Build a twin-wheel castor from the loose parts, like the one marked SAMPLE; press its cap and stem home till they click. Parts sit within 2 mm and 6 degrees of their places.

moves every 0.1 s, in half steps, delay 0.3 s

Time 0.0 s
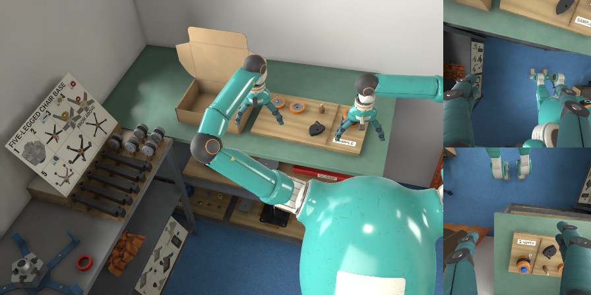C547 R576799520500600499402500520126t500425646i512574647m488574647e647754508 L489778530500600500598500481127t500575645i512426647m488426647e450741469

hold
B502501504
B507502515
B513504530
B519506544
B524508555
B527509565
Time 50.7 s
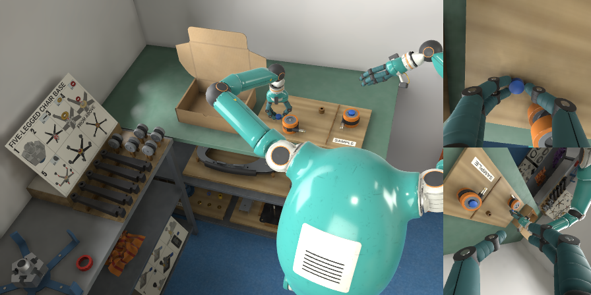C547 R592784572423561517439436453036t500473646i512526646m488526647e675780506 L509848605500600500598500480020t500520645i512483647m488483647e455770558

L500480500
L500458500
L502436494i500510497
L509426484
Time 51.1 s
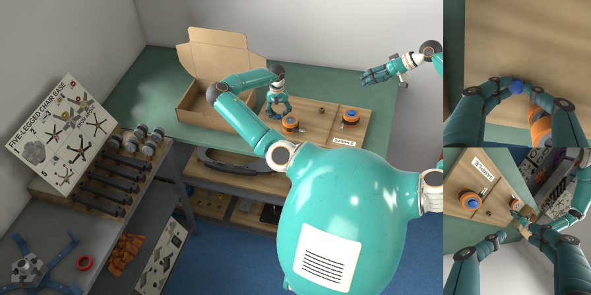C547 R592784572423561517439436453036t500473646i512526646m488526647e675780506 L509848605500600500598500480017t500518645i512484646m488484646e455770557

L523444460
L536470437
L535488434
L529496445
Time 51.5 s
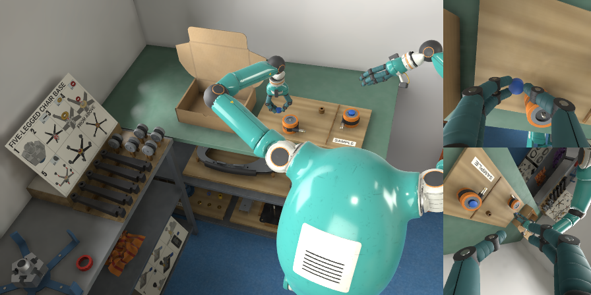C547 R592784572423561517439436453036t500473646i512526646m488526647e675780506 L511834603501600501598499480017t500518645i512484646m488484646e452771555

L520500461
L514500477
L507500488
L504500495
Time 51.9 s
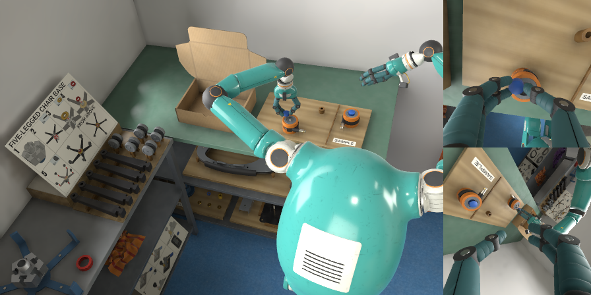C547 R592784572423561517439436453036t500473646i512526646m488526647e675780506 L518831590501600501598500480017t500518645i512484646m488484646e452771555

hold
L501500498
hold
L500500500
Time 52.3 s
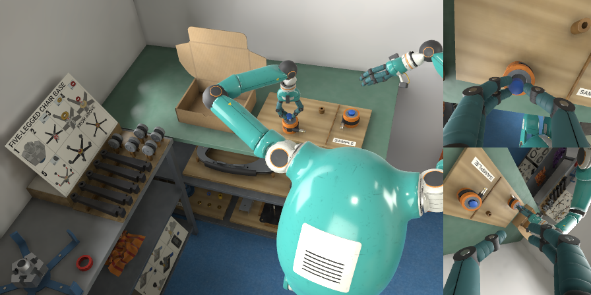C547 R592784572423561517439436453036t500473646i512526646m488526647e674780506 L520831588501600500598499480017t500518645i512484646m488484646e452770555

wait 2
L504506502499500502500
L506514500
L504516500
L500514500
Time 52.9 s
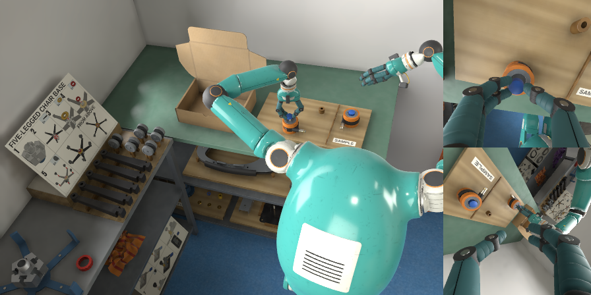C547 R592784572423561517439436453036t500473646i512526646m488526647e675780506 L520832588501600500598499480017t500518645i512484646m488484646e453770555

R500500500
L500502500
hold
hold
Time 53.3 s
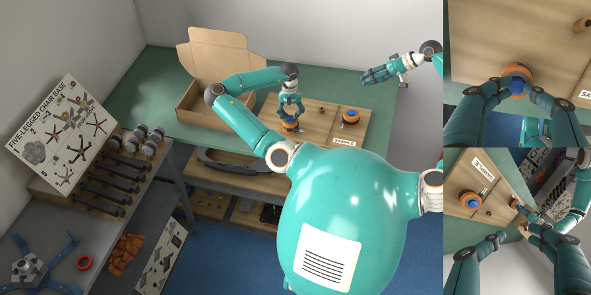C547 R592784572423561517439436453036t500473646i512526646m488526647e675780506 L521834588500600500598500480017t500518645i512484646m488484646e453769556

Lt500494498i500505498m500505498
Lt500499500i500501500m500501500
Lt500501500i500498500m500498500
Lt500503500i500497500m500497500
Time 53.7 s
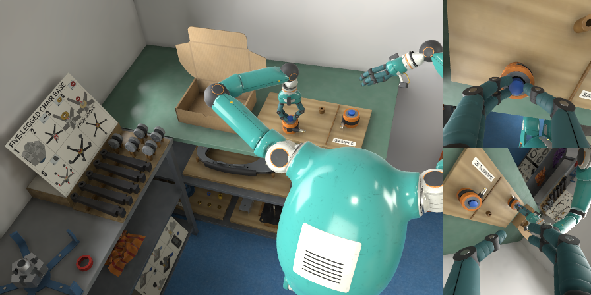C547 R592784572423561517439436453036t500473646i512526646m488526647e675780506 L521835588500600500598500480017t500518645i512484646m488484646e453770556

Lt500503500i500496500m500496500
Lt500504500i500496500m500496500
Lt500501500
hold
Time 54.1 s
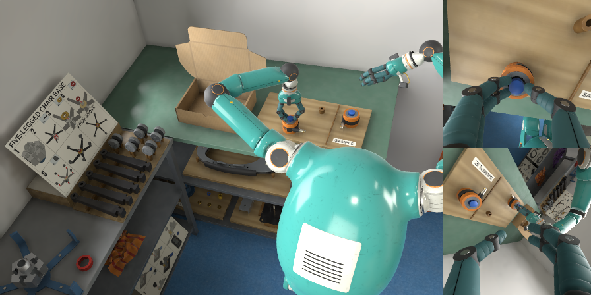C547 R592784572423561517439436453036t500473646i512526646m488526647e675780506 L521835588500600500598500480022t500521645i512482646m488482646e453770556

hold
hold
L500492500
L500480500
L496476500t500501500i500498500m500498500
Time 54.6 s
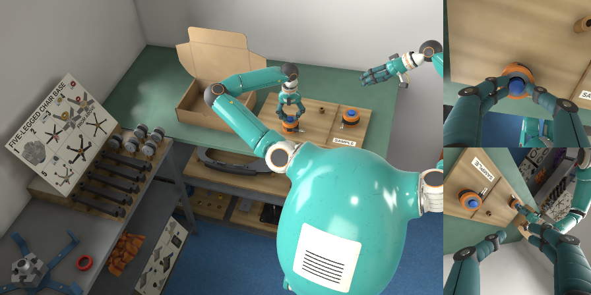C547 R592784572423561517439436453036t500473646i512526646m488526647e675780506 L521835588500600500598500480027t500523645i512479646m488478646e453770556

L484484502t500502500
L474492505i500498500
L469500507
L474506507
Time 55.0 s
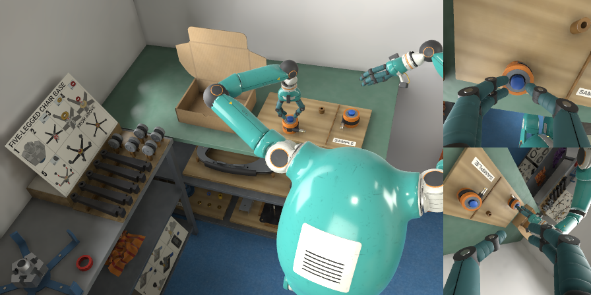C547 R592784572423561517439436453036t500473646i512526646m488526647e675780506 L519831588500600500598500480029t500523645i512477646m488477646e452771555

L488512504
L497516501
L500518500
L498520499500500500500t500501501
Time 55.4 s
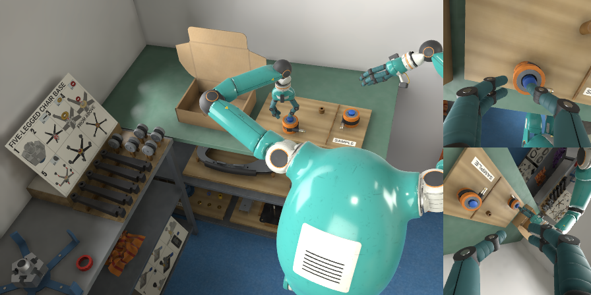C547 R592784572423561517439436453036t500473646i512526646m488526647e675780506 L514832589500600500598500480031t500524645i512476646m488477646e449774553

L498522499
L496522500t500504502
Lt500505503
Lt500506503
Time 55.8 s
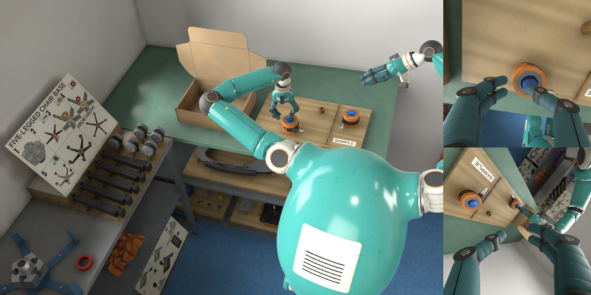C547 R592784571423561517439436453036t500473646i512526646m488526647e675780506 L515833589502600501598498480029t500522644i512476646m488476646e448775553

L496520500
Lt500507504
L496510500t500517503i500491500m500491500
L496492500t500529502i500483500m500482500
L501484498t500537500i500480500m500480500
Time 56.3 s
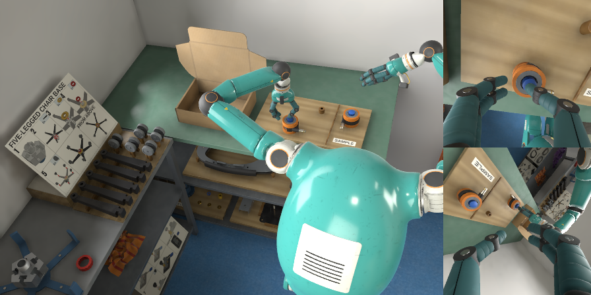C547 R592784571423561517439436453036t500473646i512526646m488526647e675780506 L515833589503600500598498480029t500522644i512476646m488476646e448775553

L510486497t500521499m500485500
L514494497t500502499
L514498497t500493500
L512500498t500493500
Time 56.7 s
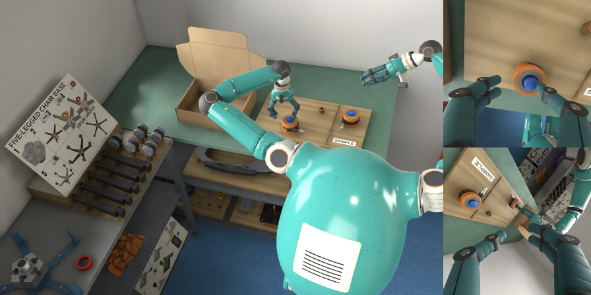C547 R592784572423561517439436453036t500473646i512526646m488526647e675780506 L514831589501600500598499480075t500552646i512460647m488460647e449774553

L512500496
L512500496
L512500496
L512504498
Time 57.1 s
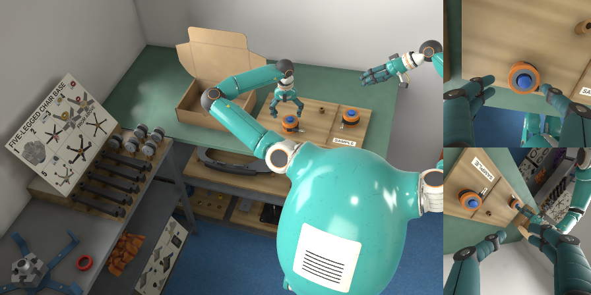C547 R592784572423561517439436453036t500473646i512526646m488526647e675780506 L517830588500600500598500480076t500548645i512455647m488455647e451772555

L510508497
L505510498
L503512499
L502516501
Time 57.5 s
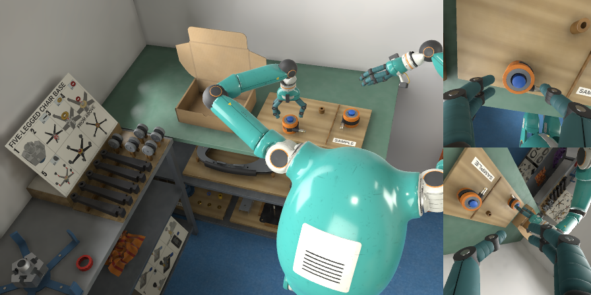C547 R592784572423561517439436453036t500473646i512526646m488526647e675780506 L520831588500600500598500480076t500547645i512455647m488455647e453770555

L500522500
L500526500
L500524500
L500518500
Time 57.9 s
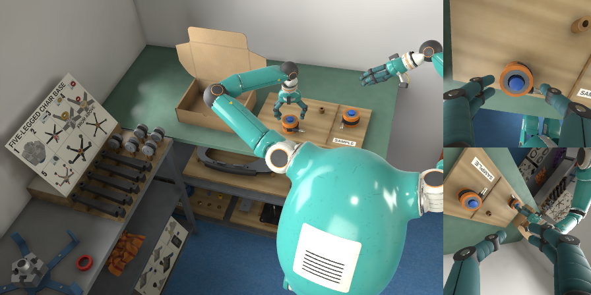C547 R592784572423561517439436453036t500473646i512526646m488526647e675780506 L521834588500600500598500480076t500547645i512455647m488455647e453770556

hold
hold
hold
Lt500496500i500505500m500505500
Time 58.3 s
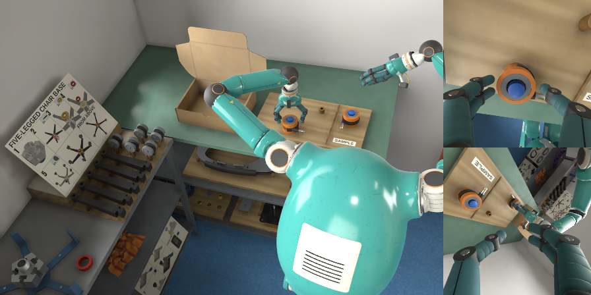C547 R592784572423561517439436453036t500473646i512526646m488526647e675780506 L520838587500600500598500480076t500547645i512455647m488455647e453770556

hold
Li500505500m500505500
Lt500495500i500505500m500505500
Lt500495500i500505500m500505500
Lt500495500i500505500m500505500
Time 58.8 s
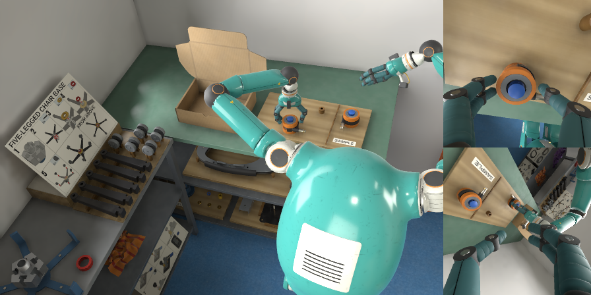C547 R592784572423561517439436453036t500473646i512526646m488526647e675780506 L520838587500600500598500480068t500544645i512459647m488459647e453770556

Lt500495500i500505500m500505500
Lt500499500i500501500m500501500
Lt500494499i500504499m500504499
Lt500488498i500508499m500508499
Lt500485497i500511498m500511498
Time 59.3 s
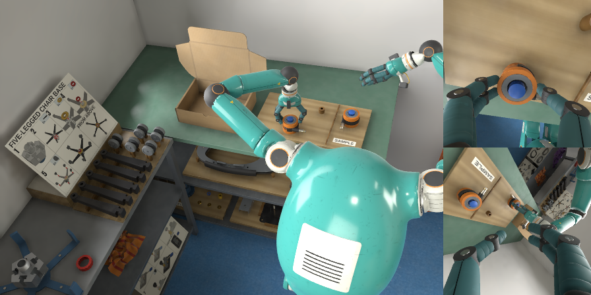C547 R592784572423561517439436453036t500473646i512526646m488526647e675780506 L520838587500600500598500480058t500538645i512464646m488463647e453770556

hold
L500496500t500485497i500513498m500513498
L500488500
L500486500
Li500512498
L500496500
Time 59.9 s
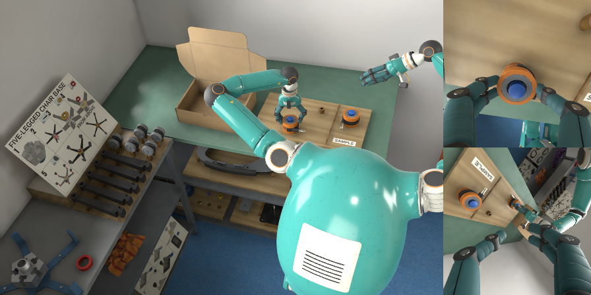C547 R592784572423561517439436453036t500473646i512526646m488526647e675780506 L520837587500600500598500480057t500538645i512464646m488464646e453770556

hold
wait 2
L502508501t500492499i500506499m500506499
L500514500t500499500i500501500m500501500
L500510500t500502500i500498500m500498500
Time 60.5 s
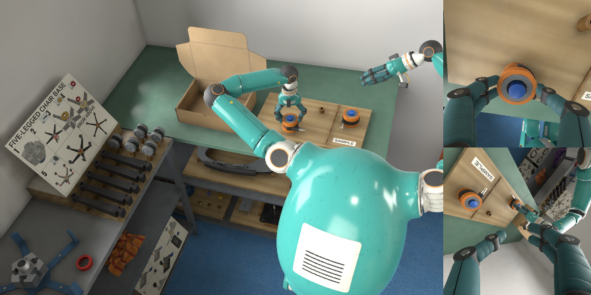C547 R592784572423561517439436453036t500473646i512526646m488526647e675780506 L520836587500600500598500480057t500538645i512464646m488464646e453770556

L500504500t500503500i500497500m500497500
Lt500504500i500496500m500496500
Lt500507500i500492500m500493500
L500498500t500508500i500491500m500491500
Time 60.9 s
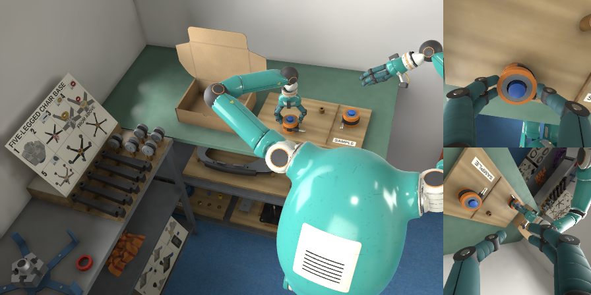C547 R592784572423561517439436453036t500473646i512526646m488526647e675780506 L521838588500600500598500480061t500539645i512462646m488462647e454770556

L500494500
L501476498m500496500
L502456496
L503438486
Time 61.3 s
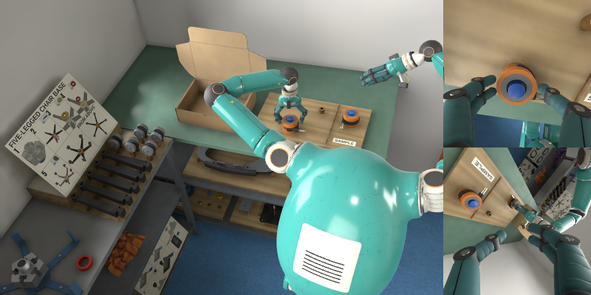C547 R592784572423561517439436453036t500473646i512526646m488526647e675780506 L521838588500600500598500480076t500547645i512455647m488454647e453770556

L507426473
L509434463
L511450461
L508468469
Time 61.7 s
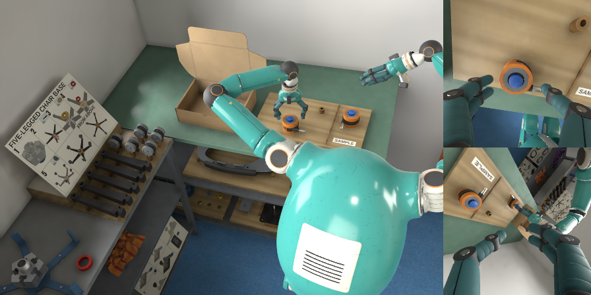C547 R592784572423561517439436453036t500473646i512526646m488526647e675780506 L521828585501600500598499480080t500549645i512453646m488452647e452770555

L506482479
L503492488
L502496494
hold
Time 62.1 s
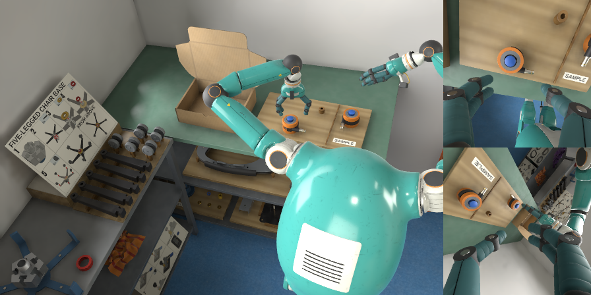C547 R592784572423561517439436453036t500473646i512526646m488526647e675780506 L523818578501600501598499480080t500549645i512453646m488452647e453768555

hold
L500500500
hold
hold
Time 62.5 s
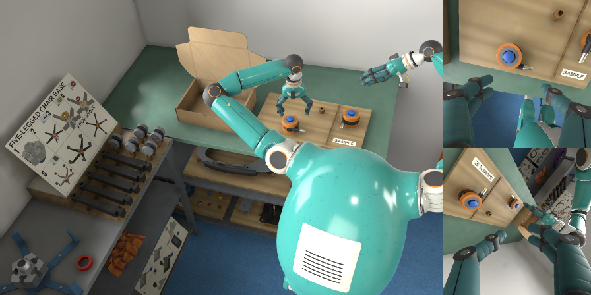C547 R592784572423561517439436453036t500473646i512526646m488526647e675780506 L524817577501600500598499480080t500549645i512453646m488452647e453768555

hold
hold
hold
hold
